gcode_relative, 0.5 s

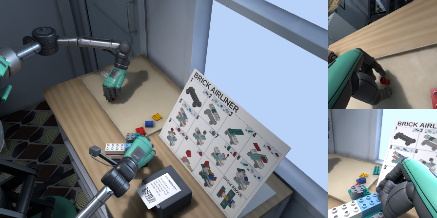R 573 33 928, -5 72 -70, 72 51 47, 0, tips 21 44 80, 18 47 124, 6 44 75, -10 40 66, -22 39 60. L 460 370 852, -1 0 -100, 58 82 0, 15, tips 15 -26 125, 15 -68 126, 7 -43 74, -10 -40 66, -21 -39 60. Base. Camera 622 -628 1717, 4 72 -69, 100 -6 0

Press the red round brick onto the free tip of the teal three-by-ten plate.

T2 G91 G1 X0.3 Y0.0 Z-0.6 A0.0 B0.0 C0.0 S1.2
T2 M100 (thumb) -0.1 -9.2 0.0
T2 M100 (index) 1.1 11.5 0.2
